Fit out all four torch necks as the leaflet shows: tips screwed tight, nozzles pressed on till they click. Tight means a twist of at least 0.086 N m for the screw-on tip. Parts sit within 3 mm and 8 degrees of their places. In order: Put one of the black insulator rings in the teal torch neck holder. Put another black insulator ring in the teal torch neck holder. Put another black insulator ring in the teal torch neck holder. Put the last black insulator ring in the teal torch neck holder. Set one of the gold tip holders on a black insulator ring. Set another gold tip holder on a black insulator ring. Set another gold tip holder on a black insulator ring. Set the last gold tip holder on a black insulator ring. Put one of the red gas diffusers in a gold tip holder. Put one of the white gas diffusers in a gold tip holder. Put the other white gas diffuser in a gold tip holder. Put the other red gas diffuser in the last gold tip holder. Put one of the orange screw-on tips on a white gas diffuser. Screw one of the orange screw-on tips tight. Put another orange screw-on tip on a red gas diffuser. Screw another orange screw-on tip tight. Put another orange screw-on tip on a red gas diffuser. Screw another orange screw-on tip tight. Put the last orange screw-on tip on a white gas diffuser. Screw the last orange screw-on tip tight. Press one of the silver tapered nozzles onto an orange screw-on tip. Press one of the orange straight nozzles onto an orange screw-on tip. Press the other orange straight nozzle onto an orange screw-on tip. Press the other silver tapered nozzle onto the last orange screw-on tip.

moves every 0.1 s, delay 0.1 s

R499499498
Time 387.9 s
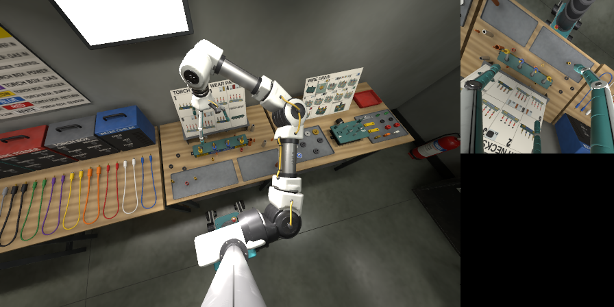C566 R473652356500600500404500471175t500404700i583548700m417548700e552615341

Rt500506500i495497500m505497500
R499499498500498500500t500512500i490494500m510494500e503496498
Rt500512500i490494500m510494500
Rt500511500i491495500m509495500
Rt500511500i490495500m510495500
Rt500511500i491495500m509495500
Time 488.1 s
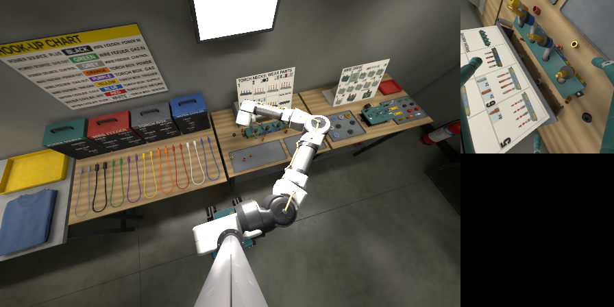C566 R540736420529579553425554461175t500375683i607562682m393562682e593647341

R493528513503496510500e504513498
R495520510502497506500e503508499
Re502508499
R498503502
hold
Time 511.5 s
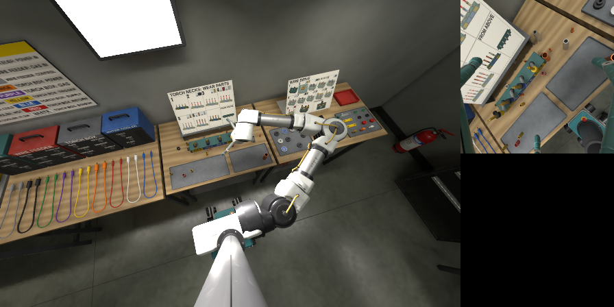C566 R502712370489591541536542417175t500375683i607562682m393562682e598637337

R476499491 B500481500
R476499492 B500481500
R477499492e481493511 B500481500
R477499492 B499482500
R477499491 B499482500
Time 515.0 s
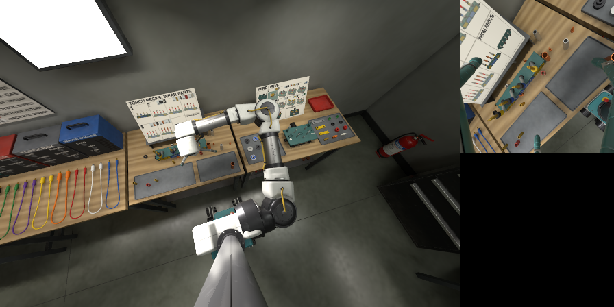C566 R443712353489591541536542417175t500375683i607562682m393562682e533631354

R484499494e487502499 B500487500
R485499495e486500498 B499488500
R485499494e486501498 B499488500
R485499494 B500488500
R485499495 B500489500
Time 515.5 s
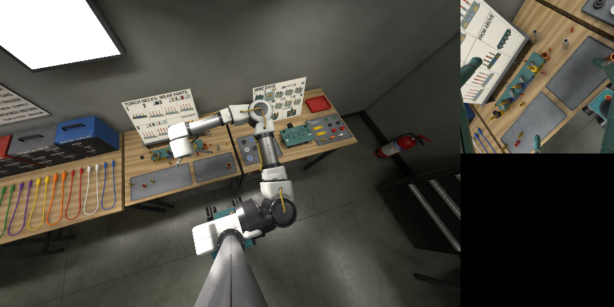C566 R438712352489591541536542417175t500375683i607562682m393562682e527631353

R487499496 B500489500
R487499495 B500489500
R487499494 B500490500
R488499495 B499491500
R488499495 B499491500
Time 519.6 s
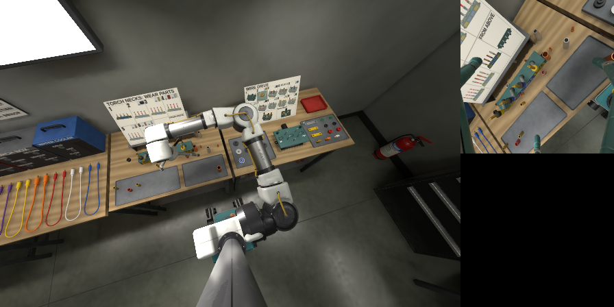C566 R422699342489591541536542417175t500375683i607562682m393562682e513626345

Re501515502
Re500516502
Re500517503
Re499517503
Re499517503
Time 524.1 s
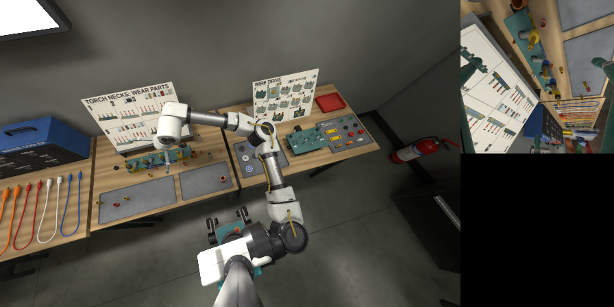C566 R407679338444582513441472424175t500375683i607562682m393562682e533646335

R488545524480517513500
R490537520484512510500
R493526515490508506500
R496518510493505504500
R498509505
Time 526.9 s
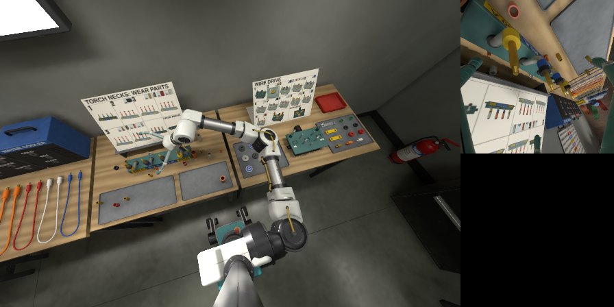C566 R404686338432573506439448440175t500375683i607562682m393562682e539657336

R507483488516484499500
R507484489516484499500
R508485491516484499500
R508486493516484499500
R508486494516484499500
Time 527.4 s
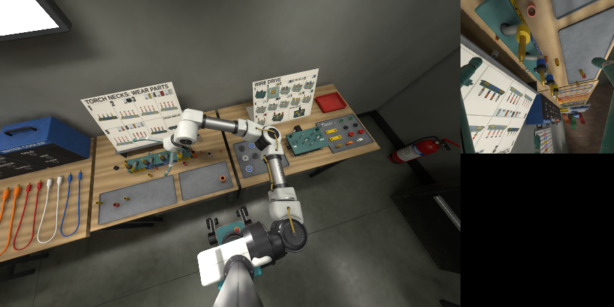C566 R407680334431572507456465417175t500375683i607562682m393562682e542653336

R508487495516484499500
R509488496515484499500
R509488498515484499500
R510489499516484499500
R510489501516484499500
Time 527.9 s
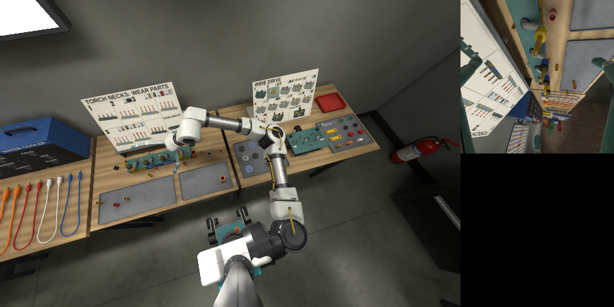C566 R411675334431572507476486404175t500375683i607562682m393562682e545651336

R510490502516484499500
R510491503516484499500
R510493504516484499500
R510494506516484499500
R509495507516485499500
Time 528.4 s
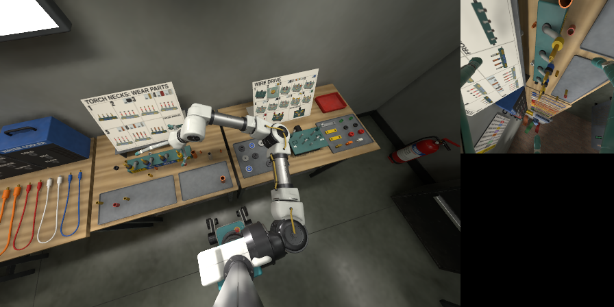C566 R416672336430571507502512401175t500375683i607562682m393562682e550650336

R508496509516485499500
R507499510516485499500
R505501511516484499500
R502504512516484499500
R500506512516485499500
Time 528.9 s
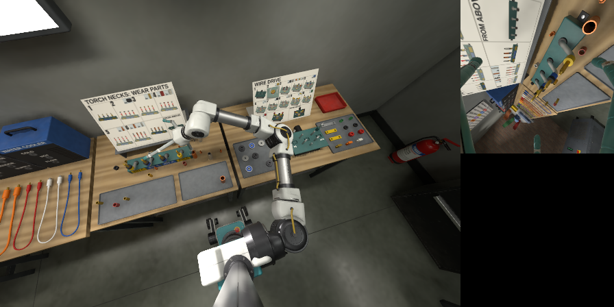C566 R419672340429570508522532408175t500375683i607562682m393562682e553651336

R498509510517485499500
R496511509517485499500
R493512508517485499500
R491512507516485499500
R489513506516485499500
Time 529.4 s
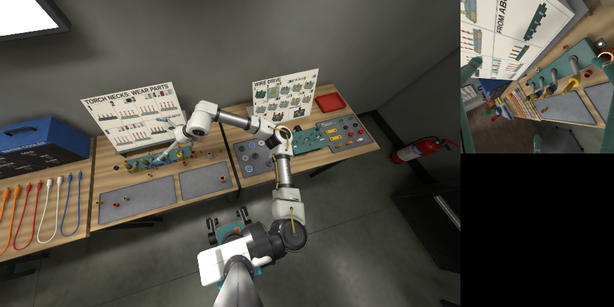C566 R417677345429570509541552425175t500375683i607562682m393562682e553654336

R489514504515486498500
R488514503514487498500
R486515502513489499500
R483517502509492500500
R481520502506495500500
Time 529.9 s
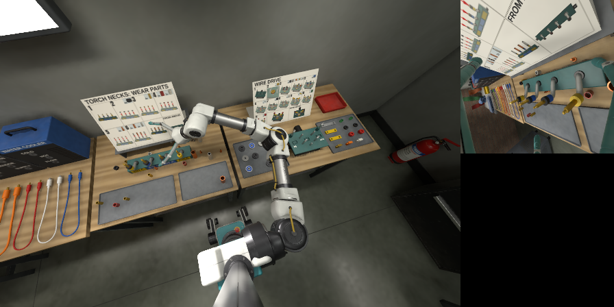C566 R411684347428569509555564446175t500375683i607562682m393562682e549657336

R480520502
R481518501
R485514501
R490510500
R494505499
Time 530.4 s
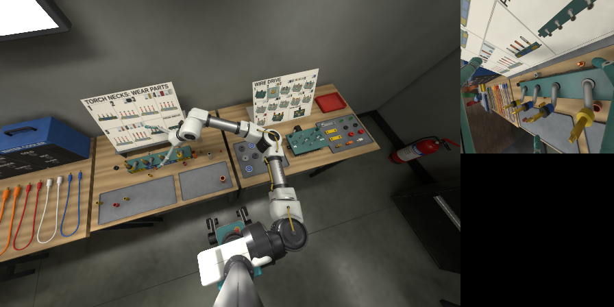C566 R405690348428569509556565448175t500375683i607562682m393562682e543661336

hold
hold
hold
hold
Re502493501
Re504481502
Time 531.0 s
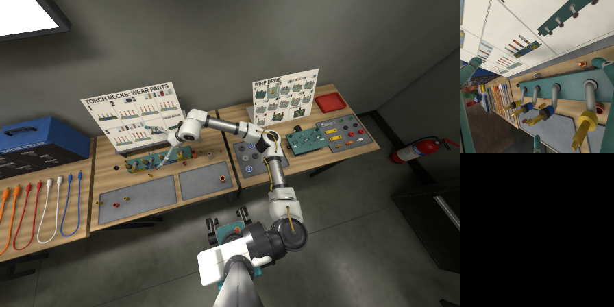C566 R404691348428569510556565448175t500375683i607562682m393562682e543660336

Re506470502
Re506466501
Re505466500
Re503471499
hold
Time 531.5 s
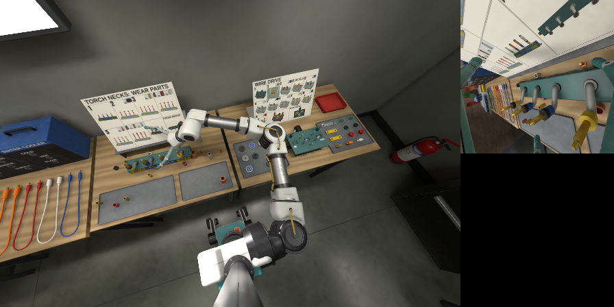C566 R404691348428569510556565448175t500375683i607562682m393562682e545646336

hold
hold
hold
R497504500
R495510501500500501500
R494517503501500503500
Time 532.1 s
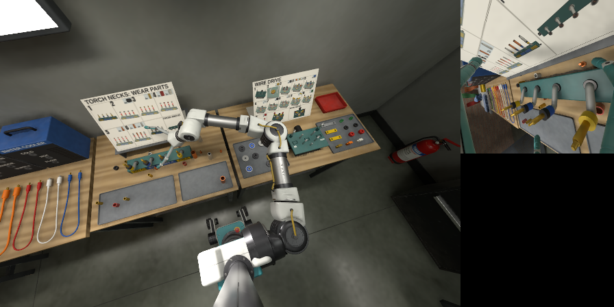C566 R404691348428569510556565448175t500375683i607562682m393562682e545645336

R493521505501500505500
R491521508501499506500
R488518509502499508500
R487514509502499508500
R489510507503498509500
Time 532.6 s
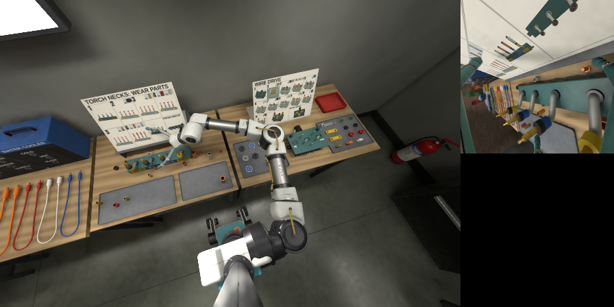C566 R400699351423563510551570450175t500375683i607562682m393562682e545654336

R491507506504498510500
R493506505504498510500
R495506503505498510500
R495505501506498510500
R496506500508498509500
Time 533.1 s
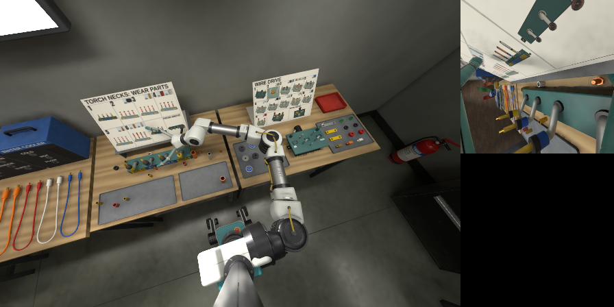C566 R396702354414550511541580456175t500375683i607562682m393562682e547664335

R496506500508498508500
R496505500508498507500
R495505499508497506500
R494504499507498505500
R494505499506498504500
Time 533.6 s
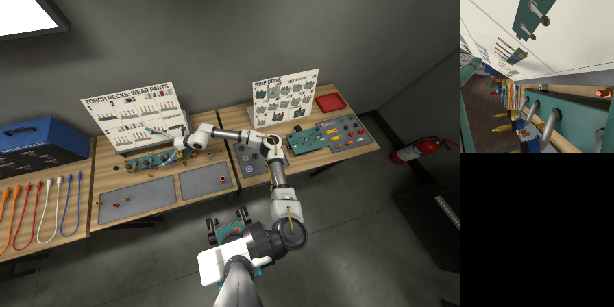C566 R394704355409540513535588467175t500375683i607562682m393562682e548671334

R495503500506498503500
R496503500505498503500
R497501500505498504500
R497501499504498504500
R498501499504498505500
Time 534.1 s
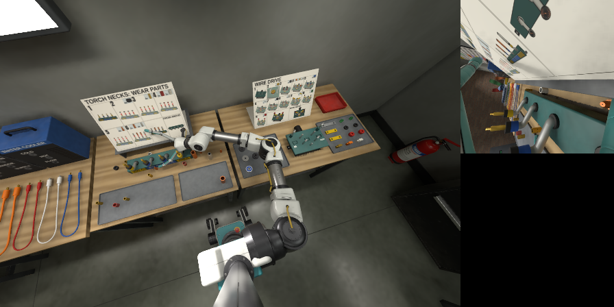C566 R393705355407536513531591474175t500375683i607562682m393562682e548677333

R498501500504498506500
R498501500503498506500
R498500500503498506500
R498499499502498505500
R498499498502498503500
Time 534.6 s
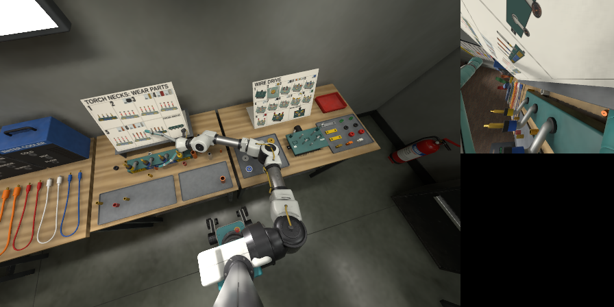C566 R392705356404527511525595480175t500375683i607562682m393562682e548688329

hold
hold
hold
hold
R499498496498499501500
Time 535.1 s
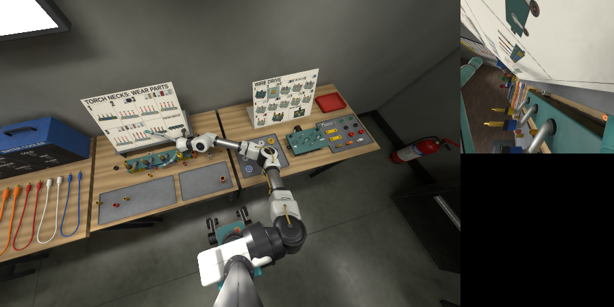C566 R391705356404526510524595481175t500375683i607562682m393562682e548691328

R499497494497498501500
R498495492495497501500
R497493492494497500500
R496492492493497500500
R496493492493498499500
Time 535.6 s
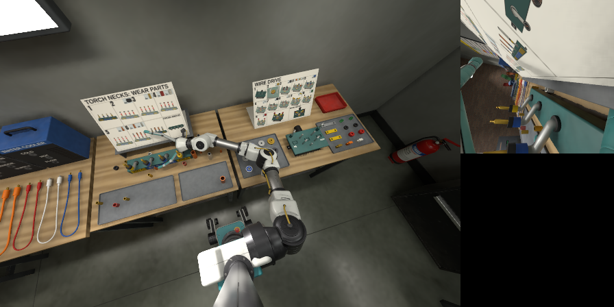C566 R391704353403525505524594475175t500375683i607562682m393562682e547693327

R496494493
R497495493497499499500
hold
hold
hold
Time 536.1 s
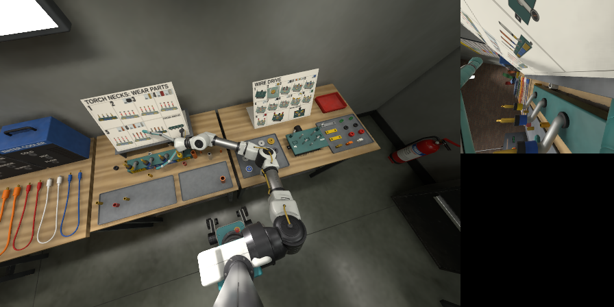C566 R390702351404526502525592471175t500375683i607562682m393562682e546692328

hold
R498497497498499500500
R497495495495498500500
R495493493492497500500
R494492491490496500500
R495492492491497500500
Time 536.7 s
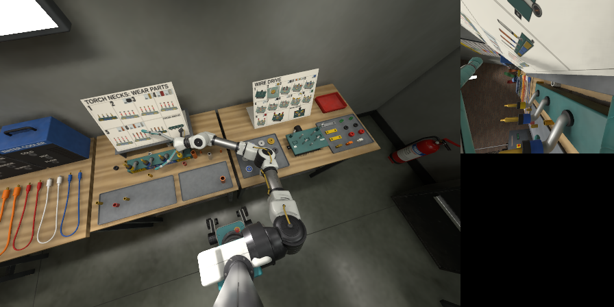C566 R388700349404526496526589463175t500375683i607562682m393562682e544692327

R496494494492498500500
R497496495
hold
hold
hold
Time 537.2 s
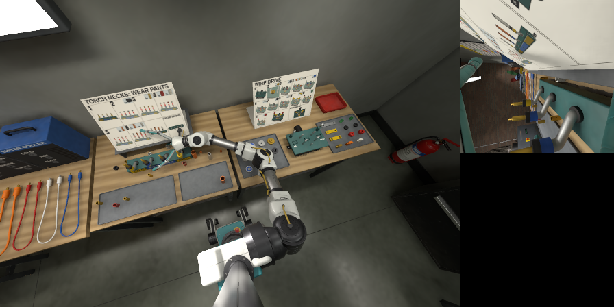C566 R387699348404526493526587459175t500375683i607562682m393562682e542693327

R499497497498499499500
R497495495495498498500
R495494493492497497500
R493494491491497497500
R494495492492498497500
R495496492494498497500
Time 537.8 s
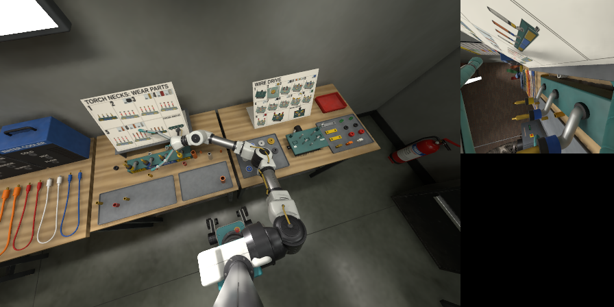C566 R386698345405528488530582452175t500375683i607562682m393562682e539690328

R497498494496499498500
hold
R499499499
hold
hold
hold
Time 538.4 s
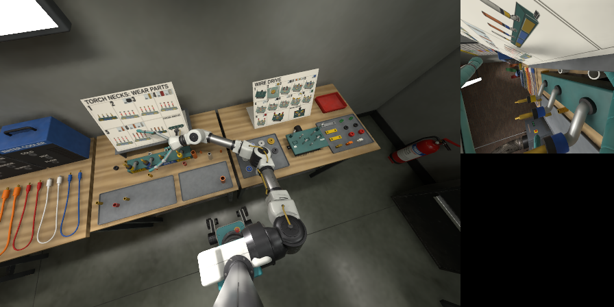C566 R385697344405529486532579449175t500375683i607562682m393562682e538690328

R502497500500500499500
R505496500500500497500
R509494500500500496500
R512492499500500494500
R513489497499500493500
R513485496499500492500
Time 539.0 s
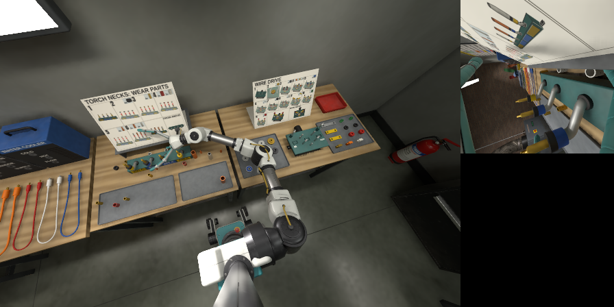C566 R389695344407535486537577448175t500375683i607562682m393562682e541684331

R510482495499500492500
R508481494500500492500e504467509
R505482495501500493500e502470507
R503484496501500495500e500476505
hold
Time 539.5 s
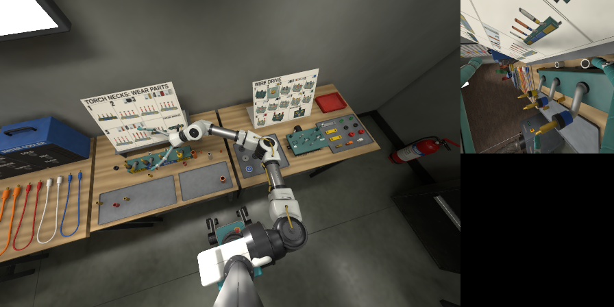C566 R393689343411543486544573448175t500375683i607562682m393562682e543671334

R500495498
hold
hold
R500497497501500498500
R502496497503501497500
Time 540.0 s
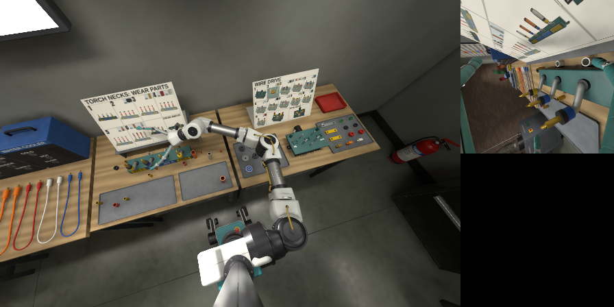C566 R393688343412545486545572448175t500375683i607562682m393562682e543669335

R504497495505503495500
R506500495506504494500
R506502495506504493500
R505503496506504493500
R503503497504503494500
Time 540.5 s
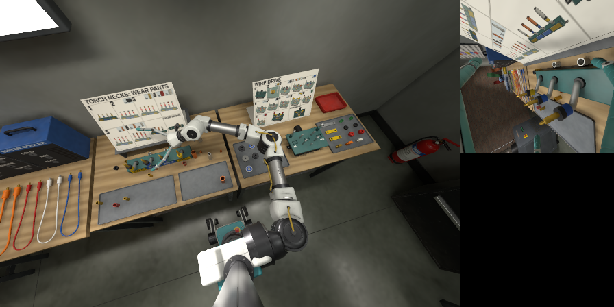C566 R395689342415552493548573451175t500375683i607562682m393562682e545659336

R502503497503502496500
R501503498502501498500
hold
hold
hold
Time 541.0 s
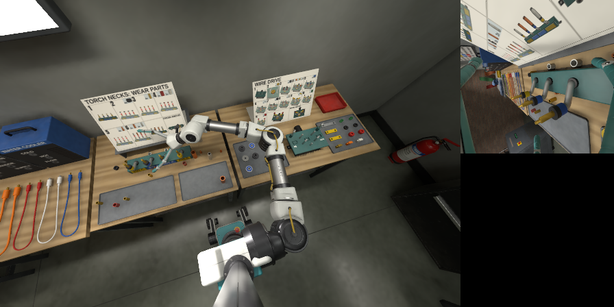C566 R396690342417555497550572452175t500375683i607562682m393562682e545655336

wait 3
R500494496502500498500
R501490493504499496500
R503483491507498492500
R506480491510497489500
R509477494513496486500
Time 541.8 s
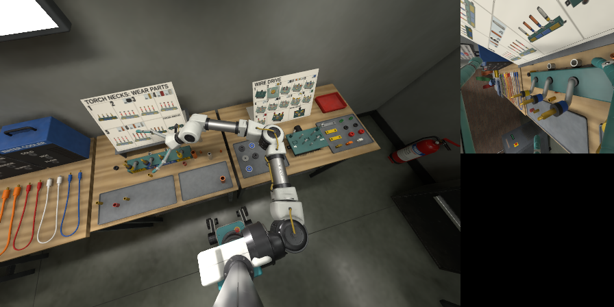C566 R397687340421561499556571458175t500375683i607562682m393562682e543647336

R511476495515495484500
R511477498515494482500
R511479499514493481500
R512481502514493481500
R513483503514492482500
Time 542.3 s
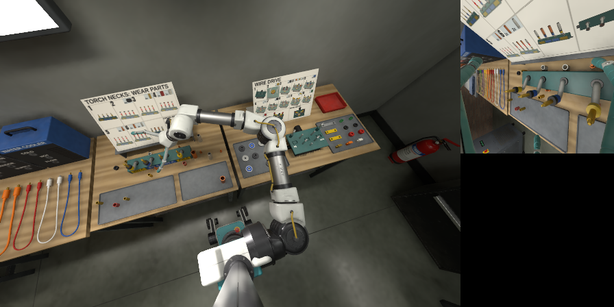C566 R404679340438578507575562478175t500375683i607562682m393562682e537630333

R514484504513492482500
R515486506512493483500
R515490506510494484500
R514495507509495487500
R511500505506496490500
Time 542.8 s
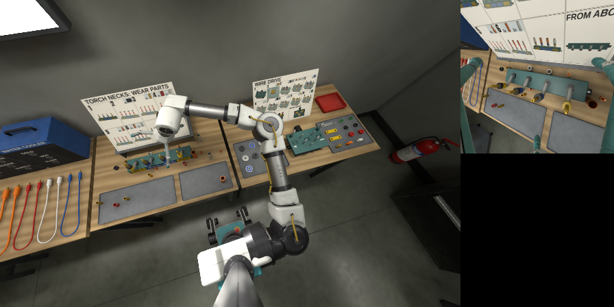C566 R411675343455588515588546494175t500375683i607562682m393562682e531619329

R507504503504497493500
R503504501
R500502500502499498500
hold
hold
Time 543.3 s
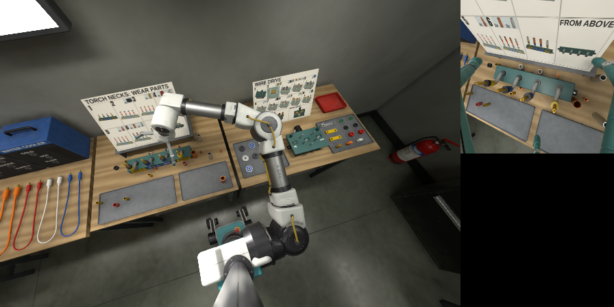C566 R413676345461591518592539499175t500375683i607562682m393562682e530618328

hold
R500500499
Re500499500
hold
R499500498e500495498
Re500496498
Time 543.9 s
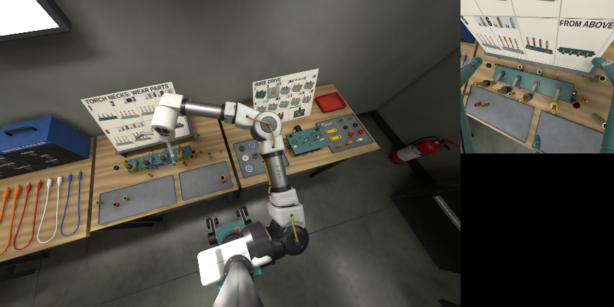C566 R413677346462590518592539499175t500375683i607562682m393562682e530617328

Re499494498
Re499494498
Re500493497
Re500491497
Re500490497
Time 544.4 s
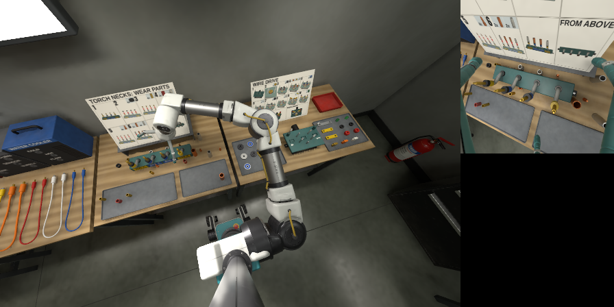C566 R411685353462591518592539499175t500375683i607562682m393562682e528621335

Re499490497
Re499489497
Re499487497
Re499487497
Re499487497
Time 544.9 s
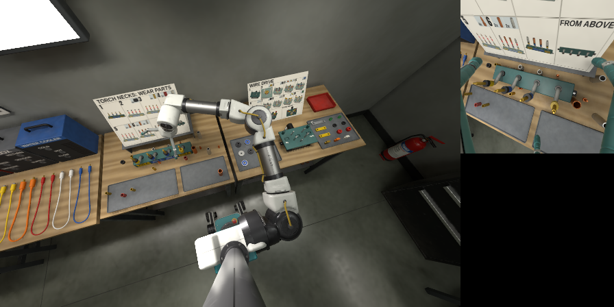C566 R408696363462591518592539499175t500375683i607562682m393562682e525626342

Re498487498
Re498487498
Re499488498
R500499499e498488498
Re498489499
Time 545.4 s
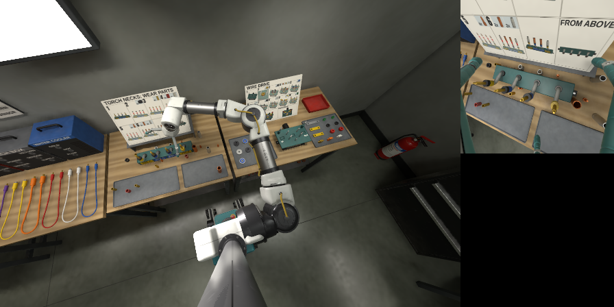C566 R406709371462591518592539499175t500375683i607562682m393562682e522633349

Re499491499
Re498492499
Re498492499
Re498493499
R499497499e498494500
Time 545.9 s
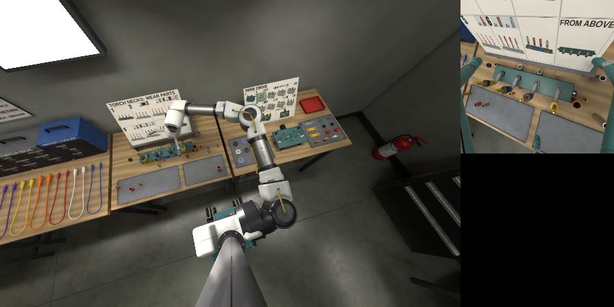C566 R405717374462591518592539499175t500375683i607562682m393562682e520636352

Re498498500
R499497498500500500500
hold
hold
R500498499
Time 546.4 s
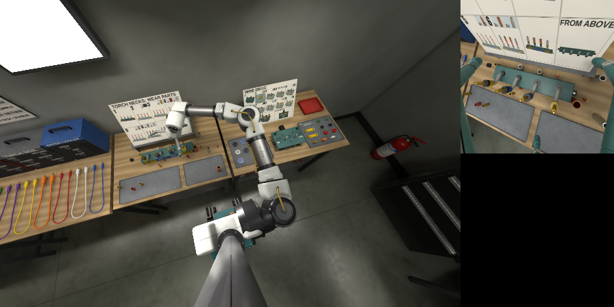C566 R404720375462591518592539499175t500375683i607562682m393562682e520639353

hold
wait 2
Rt500505504i498499502m502499502
Rt500542523i484492512m515491512
Rt500589531i432466530m565462530
Rt500624516i404451526m593445527
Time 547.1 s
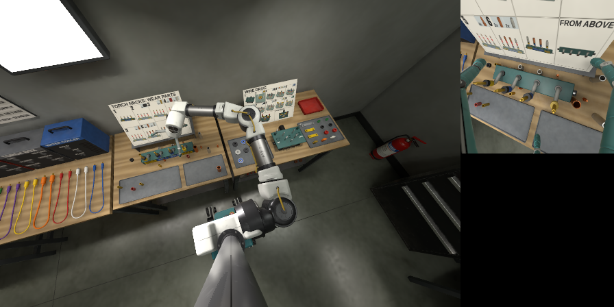C566 R404720375462591518592539499175t500405701i596556691m404555691e520639353

Rt500634480i415457513m582452513
Rt500602463i451475499m547472500
Rt500555470i483491499m515491499
Rt500517489i494497500m508496499
Rt500509492i498498500m505500499
